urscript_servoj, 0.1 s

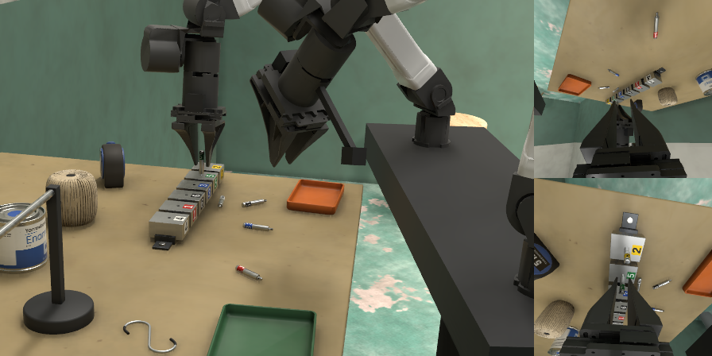R joints 21 42 72 61 82 -60, 479 -152 59, 2 17 -99, -99 15 0, 18. L joints 29 -3 121 26 74 -21, 358 97 143, 36 -52 -78, 82 57 0, 24. Camera 419 1121 461, -4 -95 -32, -100 2 4
servoj([0.3675, 0.7394, 1.2581, 1.0624, 1.4227, -1.0501]) # right
rq_move(195) # right
servoj([0.5090, -0.0586, 2.1124, 0.4564, 1.2907, -0.3648]) # left
rq_move(175) # left

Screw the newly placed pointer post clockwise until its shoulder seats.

servoj([0.3716, 0.7394, 1.2592, 1.1344, 1.4071, -1.4922]) # right
rq_move(196) # right
